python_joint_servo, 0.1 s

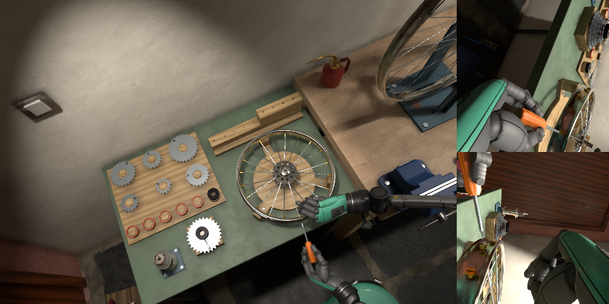R joints 57 48 -79 98 2 9 2, 554 -24 147, 83 37 -42, -25 92 31, 0, tips 21 44 80, 17 48 125, 6 44 75, -10 40 66, -23 39 60. L joints -2 16 -53 106 -60 -61 -141, 432 21 54, 94 -30 16, -30 -53 79, 10, tips 15 -32 124, 24 -58 125, 6 -57 125, -10 -43 56, -22 -42 50. Torso joints 331. Base. Camera 387 207 1181, 39 -13 -91, -54 -83 -11
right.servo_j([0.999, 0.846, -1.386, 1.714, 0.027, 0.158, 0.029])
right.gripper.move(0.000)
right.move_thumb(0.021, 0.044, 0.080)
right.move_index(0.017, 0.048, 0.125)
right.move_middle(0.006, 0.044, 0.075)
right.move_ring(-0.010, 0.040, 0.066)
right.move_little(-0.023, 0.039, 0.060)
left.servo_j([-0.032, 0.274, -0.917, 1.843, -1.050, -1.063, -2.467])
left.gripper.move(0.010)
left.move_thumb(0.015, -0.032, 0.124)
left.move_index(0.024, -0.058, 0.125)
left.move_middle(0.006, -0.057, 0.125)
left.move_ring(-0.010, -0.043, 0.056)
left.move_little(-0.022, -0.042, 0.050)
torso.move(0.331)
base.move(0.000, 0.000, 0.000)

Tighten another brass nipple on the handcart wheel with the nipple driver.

right.servo_j([1.000, 0.845, -1.386, 1.714, 0.026, 0.157, 0.029])
right.move_index(0.017, 0.048, 0.124)
right.move_ring(-0.010, 0.040, 0.067)
left.servo_j([-0.068, 0.367, -0.829, 1.976, -0.714, -0.855, -2.356])
left.gripper.move(0.000)
left.move_thumb(0.018, -0.052, 0.116)
left.move_index(0.021, -0.044, 0.119)
left.move_middle(0.006, -0.050, 0.122)
